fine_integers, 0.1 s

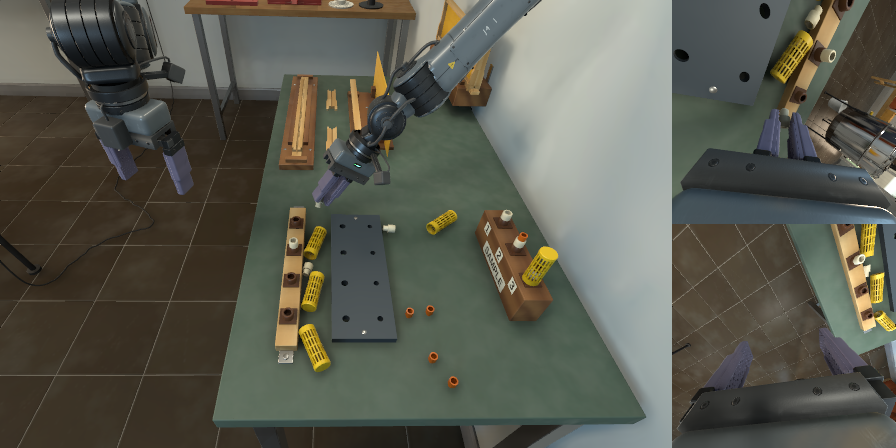R 391 36 221, 0 0 -100, 0 100 0, 94. L 185 242 71, 32 -48 -82, 47 -67 58, 16. Base. Camera 732 436 576, -67 -20 -71, -31 95 3
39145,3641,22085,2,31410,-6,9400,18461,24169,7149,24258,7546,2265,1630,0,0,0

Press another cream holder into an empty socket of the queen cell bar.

39146,3637,22085,1,31417,0,9400,19786,23405,7336,23023,10010,-591,27,-18,15,0
